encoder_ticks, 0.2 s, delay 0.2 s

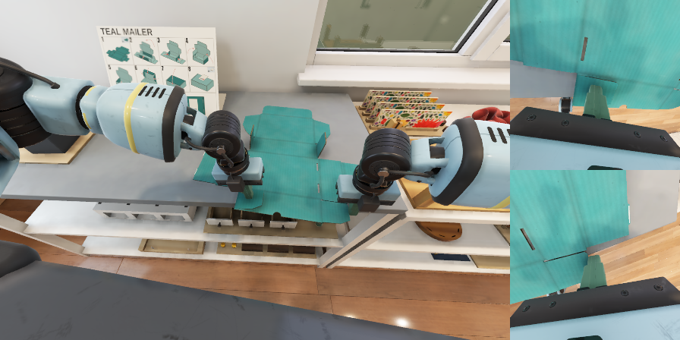R joints 124 42 -108 114 -96 83 -107, 457 -211 12, 0 -14 -99, 0 -99 14, 0. L joints 127 30 -110 110 -87 60 -102, 460 68 19, 0 -21 -98, 0 -98 21, 0. Torso joints 359. Base. Head 9 52. Camera 204 11 454, 61 9 -78, 15 -99 0
3464,2527,820,3347,957,2990,827,0,3494,2389,798,3296,1054,2735,883,0,359,0,0,2048,2146,2635

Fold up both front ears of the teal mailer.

3463,2512,826,3340,962,2994,834,0,3484,2388,792,3291,1045,2728,881,0,359,0,0,2048,2147,2635
